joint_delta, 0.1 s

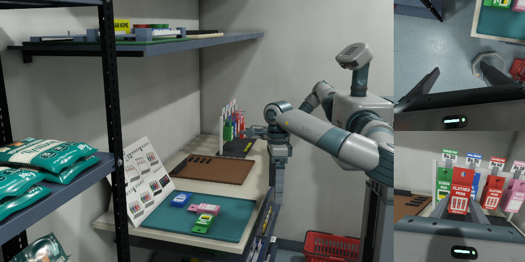R joints 63 100 -116 101 -75 -55 -13, 481 -751 140, 97 -25 0, -25 -97 0, 57. L joints 103 79 -84 119 102 -105 43, 443 458 268, 0 0 -100, 0 -100 0, 128. Torso joints 748. Base. Camera 614 1624 788, 7 -96 -26, -100 -6 -2

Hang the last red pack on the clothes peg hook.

R480502502367408508665498 B500500500
